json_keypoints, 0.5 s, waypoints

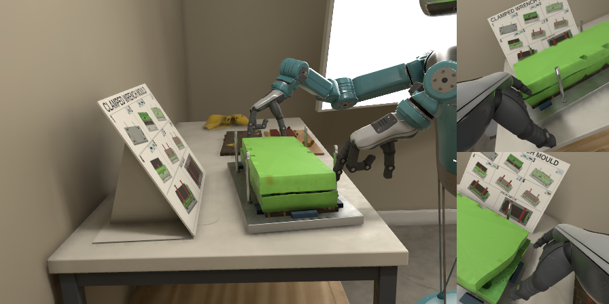R 669 -33 895, -5 34 -94, 99 15 0, 60, tips 16 -4 125, 15 98 126, 6 44 74. L 490 358 891, 6 -34 -94, -99 -14 -1, 60, tips 15 3 125, 15 -100 124, 6 -44 75. Base. Camera 692 1139 1136, 7 -97 -24, -100 -6 -5
{"right": {"points": [674.9, -73.8, 1007.9, 629.6, -38.5, 895.3, 708.3, -26.7, 895.4], "thumb": [15.5, -4.0, 124.6], "index": [14.8, 97.7, 125.7], "middle": [6.4, 43.7, 74.2]}, "left": {"points": [482.1, 398.3, 1003.8, 449.8, 352.0, 890.5, 529.4, 363.4, 891.7], "thumb": [15.5, 3.4, 124.7], "index": [15.0, -100.4, 124.5], "middle": [6.3, -43.7, 74.5]}, "base": [0.0, 0.0, 0.000]}

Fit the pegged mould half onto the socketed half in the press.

{"right": {"points": [670.0, -66.7, 1006.7, 628.8, -27.8, 894.7, 702.6, -21.8, 894.0], "thumb": [14.6, 0.0, 124.6], "index": [14.8, 93.7, 125.7], "middle": [6.6, 43.6, 73.4]}, "left": {"points": [474.9, 419.8, 1004.1, 443.1, 373.7, 890.8, 521.9, 384.8, 892.1], "thumb": [15.0, 2.4, 124.7], "index": [15.3, -97.9, 125.3], "middle": [6.3, -43.7, 74.6]}, "base": [0.0, -0.1, 0.000]}
